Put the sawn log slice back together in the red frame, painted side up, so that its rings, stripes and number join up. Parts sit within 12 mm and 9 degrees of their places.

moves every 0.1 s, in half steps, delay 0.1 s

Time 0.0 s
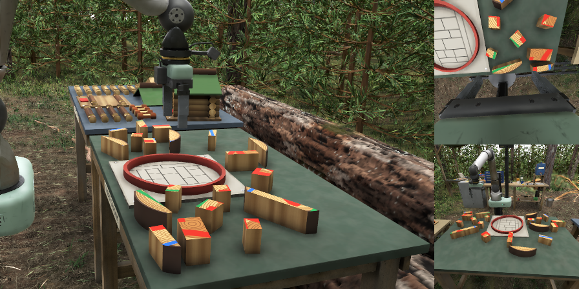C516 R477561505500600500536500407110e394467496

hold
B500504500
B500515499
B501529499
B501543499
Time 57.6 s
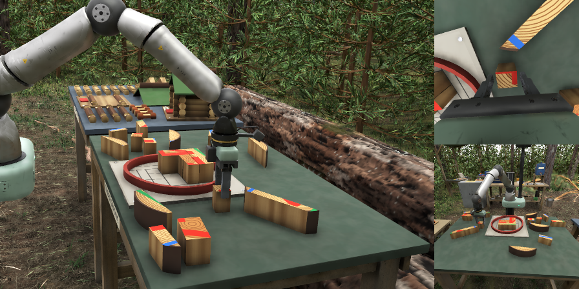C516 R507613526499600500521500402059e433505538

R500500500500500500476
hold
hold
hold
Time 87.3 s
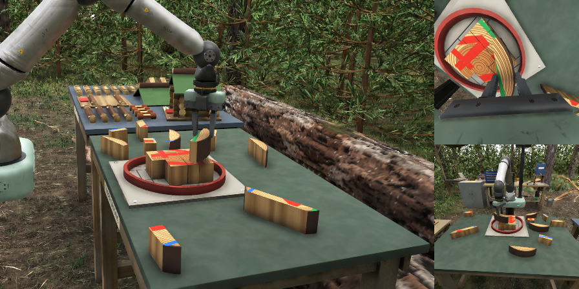C516 R495587575500600500599500489038e417488551

R528506565500440500500
R526510560500444500500
R520510545500458500500
R512508527501472498500
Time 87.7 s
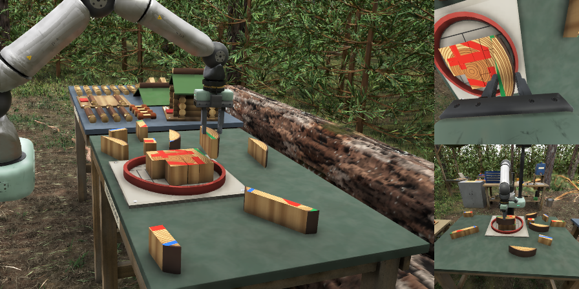C516 R500589587499600499596501529038e423496555

R505504515
hold
R500498500500500500500
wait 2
R501514498
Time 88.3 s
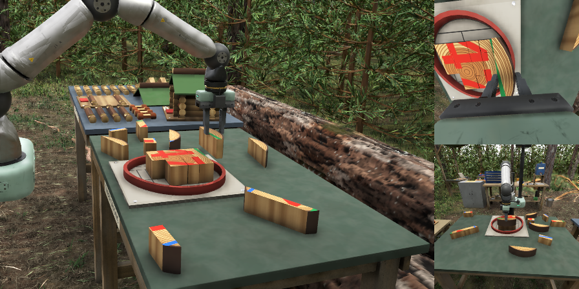C516 R501590589500600500594500535038e424496555

R499528497
R494544498
R494550498
R494548498
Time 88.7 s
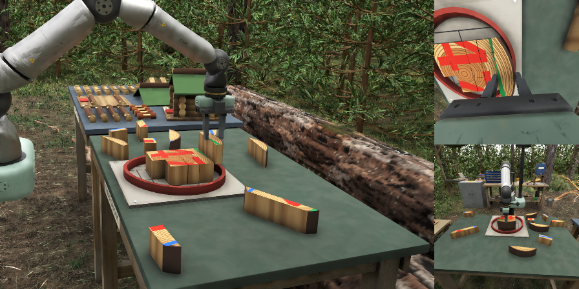C516 R500597589500600500594500535038e426499556

R496540499
R498530499
R500520500
R500512500
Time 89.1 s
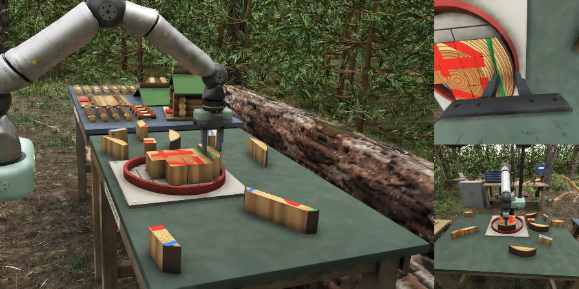C516 R500605589500600500594500535038e428501556

R500506500
hold
hold
R500500500500500500510
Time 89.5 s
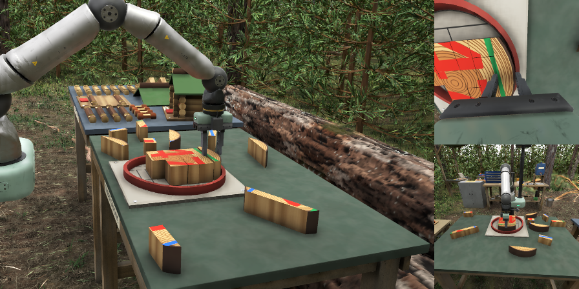C516 R500606589500600500594500535038e428502556

hold
hold
hold
R499498502
R499482502
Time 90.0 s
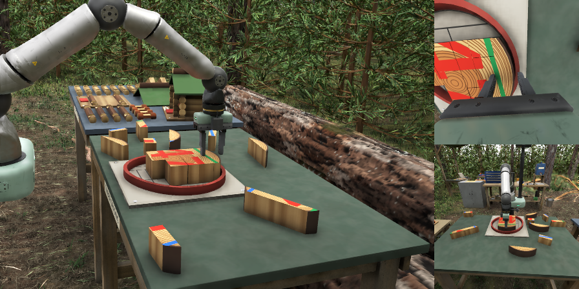C516 R500606589500600500594500535048e428502556

R499466504502504501500
R499470521504516501500
R501482545506532502540
R502494568506548500540
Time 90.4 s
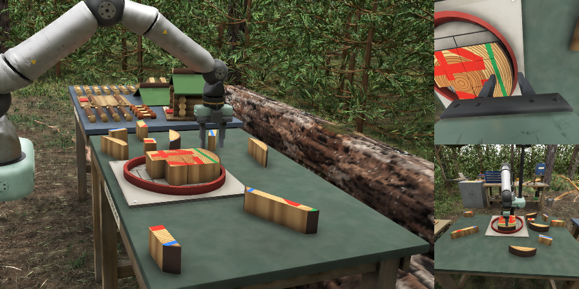C516 R500601594500600502597500523060e427501558

R501498583508560501540
R500500591511566500519
R500502591511566498500
R500500591511566498500
